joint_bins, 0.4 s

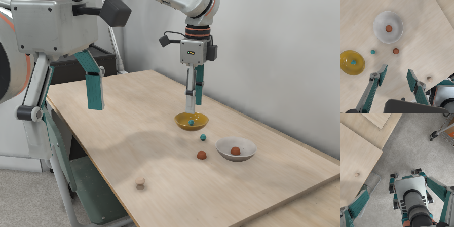R joints 138 0 -88 93 -92 110 -122, 412 78 316, 0 0 -100, 0 -100 0, 144. L joints -5 124 11 101 145 -88 33, 521 525 196, -1 0 -100, -15 -99 0, 56. Torso joints 173. Camera 638 -290 521, -20 89 -40, 97 22 1

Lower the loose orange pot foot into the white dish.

128 128 128 128 128 128 128 255 84 122 141 120 102 159 102 98 128
